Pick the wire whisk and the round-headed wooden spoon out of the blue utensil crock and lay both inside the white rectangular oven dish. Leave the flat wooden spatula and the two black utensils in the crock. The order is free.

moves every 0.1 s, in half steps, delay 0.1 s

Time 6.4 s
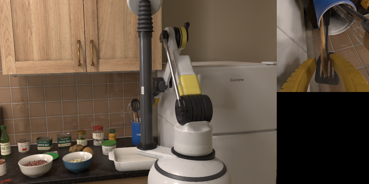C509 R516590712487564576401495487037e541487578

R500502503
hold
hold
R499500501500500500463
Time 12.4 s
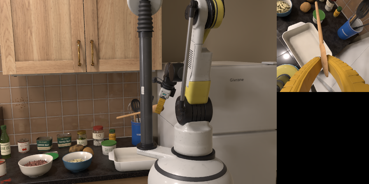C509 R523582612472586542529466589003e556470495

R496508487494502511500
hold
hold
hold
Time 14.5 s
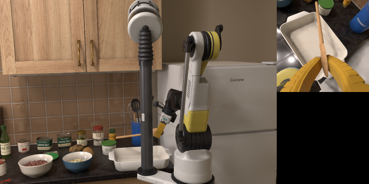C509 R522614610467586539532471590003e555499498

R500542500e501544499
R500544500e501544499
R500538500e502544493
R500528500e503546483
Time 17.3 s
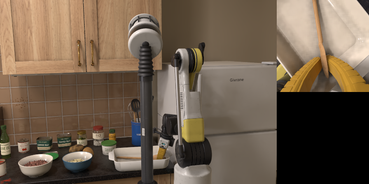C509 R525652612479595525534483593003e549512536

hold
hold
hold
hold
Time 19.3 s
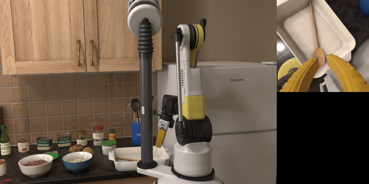C509 R525626612479595525534483593021e549488534

hold
hold
hold
R500498500
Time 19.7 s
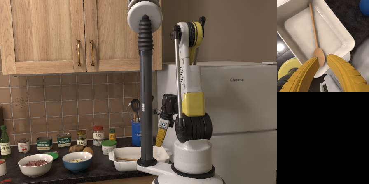C509 R525626612479595525534483593021e549486536

R498498504503498497505
R493494513509490492500
R489492524516480485500
R486488538525472479500
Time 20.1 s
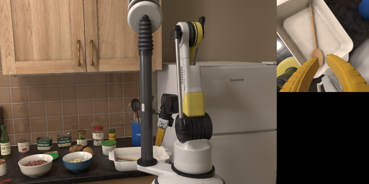C509 R523625615483594529526475594026e548485536

R485486545529466475500
R483484549530462471500
R482484553529460470500
R482482556528460471500
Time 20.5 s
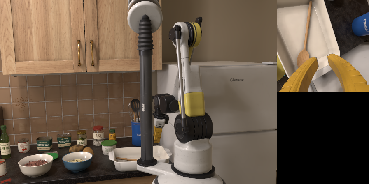C509 R521622623491590543499457590027e547486537

R482482556528460468500
R482482556528460468500
R479484556525460468500
R482484556523460467500
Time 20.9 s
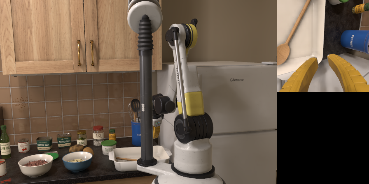C509 R517618635496582557462446575027e544487541

R482484556523458467500
R482482556523458467500
R480482557523458467500
R480484557522460468500
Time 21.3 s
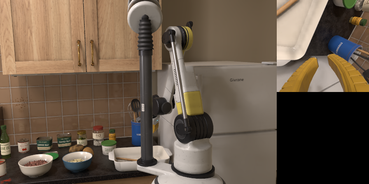C509 R513615647496573568430449550027e540489547

R480484557521460467500
R480484557522460465500
R480482557522460465500
R479482556522458465500
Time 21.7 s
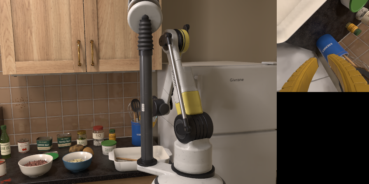C509 R509612659492564577409465520027e538491553

R479482556523458467500
R480484555523460467500
R480484555523462467500
R482486550522464471500
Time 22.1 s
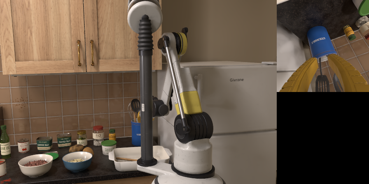C509 R504608671483554582401489487027e537494560

R483486546521466472500
R485488536519472476500
R488490531516476479500
R489492524512482486500
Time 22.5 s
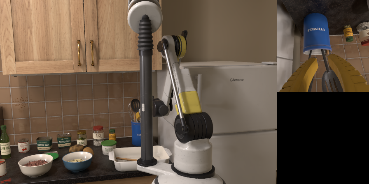C509 R501605680474547584407511466027e537497566

R494494517507486490500
R497498508
R500500503501498499500
hold
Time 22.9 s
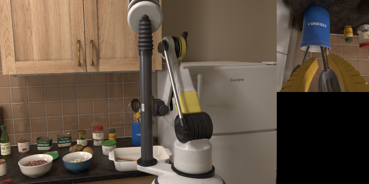C509 R500604683470545584411518459027e538498568

hold
R494508508
R490514515503500500500
R488516522
R491514525
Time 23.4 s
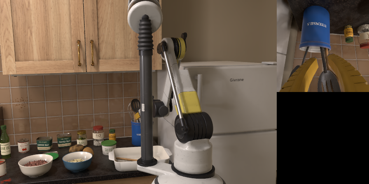C509 R499606685470544585411518459027e537500570

R492512524
R492510521
R493508515
R497506511
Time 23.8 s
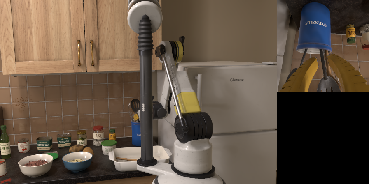C509 R497609690470544585411519459027e535503574

R500504508
R503500506
R507498504
R511498503
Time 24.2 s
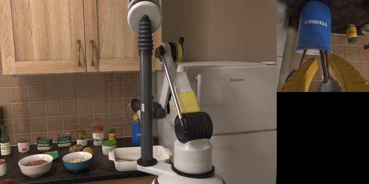C509 R497609692470544585411519459027e535504576

R511500503498502504500
R513500502498504507500
R516500502498504510500
R516500502498504510500
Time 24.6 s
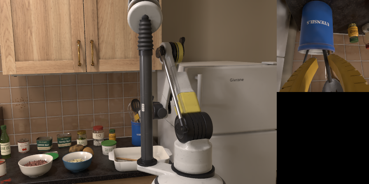C509 R499609693470543585410516460027e536504576

R517500503498506510500
R517500506498506510500
R517502506498506510500
R515502505498506510500
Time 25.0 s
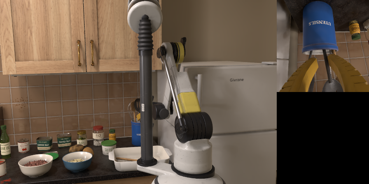C509 R503609693470542586407509463027e537504577

R513500505498506510500
R513500505498506510500
R511502503498504507500
R508502503498504504500
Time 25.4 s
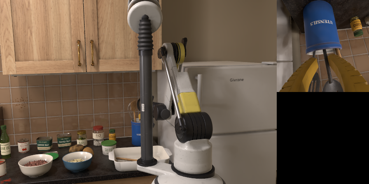C509 R506609694471541586405501468027e539505578

R506500503498502504500
R504500502
hold
R500500500
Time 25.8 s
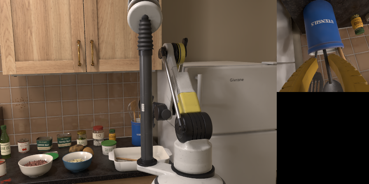C509 R507610695471541586405498469027e539505578

R496500498
R493500498
R493500498
R493500498
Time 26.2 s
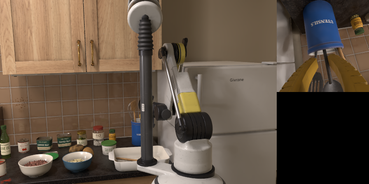C509 R506610694471541586405499469027e539505578

R496500498
hold
hold
R500500500500502500511
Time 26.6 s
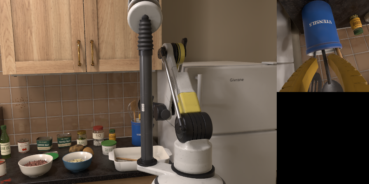C509 R505610694471541586405499469027e538505578

hold
R500500500500500500500
hold
hold
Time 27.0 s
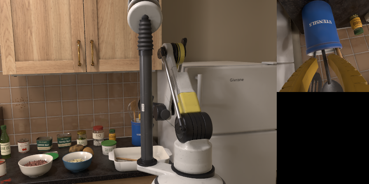C509 R505610694471541587405499469028e538505578

hold
hold
hold
R503494486499506499525
R506490472497514497500
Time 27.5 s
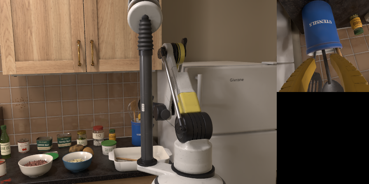C509 R505610694471541587405499469039e538505578

R502492465492522497500
R497498470484528498500
R488502478480534499500
R481506480480536499500
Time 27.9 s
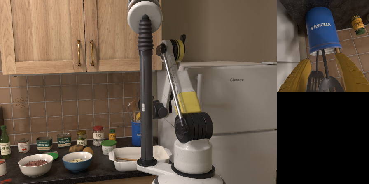C509 R506608688483547587402498482064e536501572

R474506481483538500500
R469508485484540498500
R466506491489540497500
R462504495492540497500
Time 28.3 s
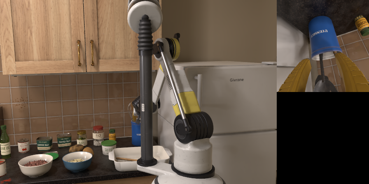C509 R500610684509558581401498513064e526500567

R459504500492540497500
R459502503493540496500
R457500507496540496500
R457498510497540494500
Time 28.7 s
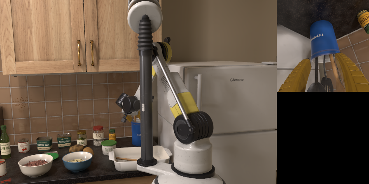C509 R492610684533562571409502540064e516507571

R461498515497538494500
R463498516497540494500
R466496519497540494500
R468494522497540494500
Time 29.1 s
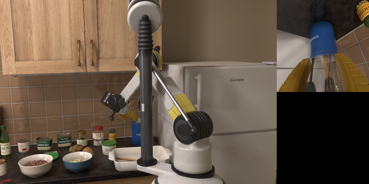C509 R485610687551562560421506562064e509515576

R474492525494538494500
R480492525496534496500
R484490524497532494500
R490490521499528496500
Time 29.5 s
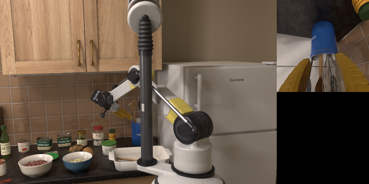C509 R479608692568561541442511581064e500532585

R495492518499522496500
R501494513500516497500
R501496507500508497500
hold
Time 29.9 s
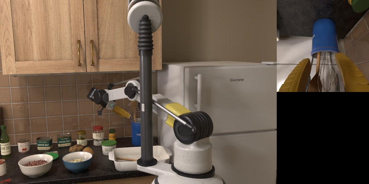C509 R477606695575560527457513589064e496550591

hold
R500500500500500500500
hold
hold
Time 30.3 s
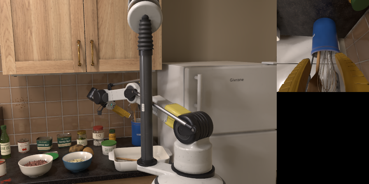C509 R477606695576560526458513590064e496552592

R511502506
R519504515500498500500
R519506523500494500500
R512504524500492500500
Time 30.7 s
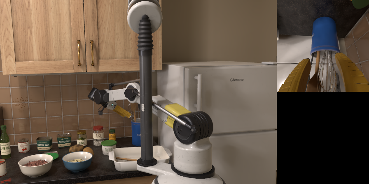C509 R480606697576559527458514590064e497551592

R506502527500490500500
R506502530500488500500
R508504531500486500500
R508504528500486500500
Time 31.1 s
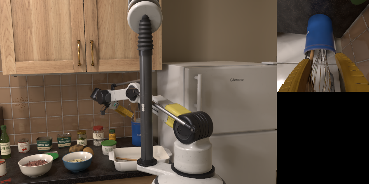C509 R482607703574560532452514587064e499552594

R511504526500490500500
R515504522501494501500
R521504519501496501500
R524504516
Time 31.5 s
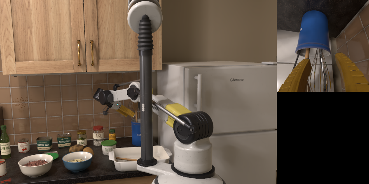C509 R484608708571560537446514583064e501550595

R524506513
R522506512
hold
R506500503
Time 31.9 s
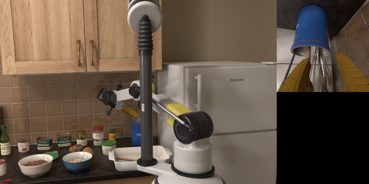C509 R489609711571560537445513583064e503549595

hold
hold
hold
hold
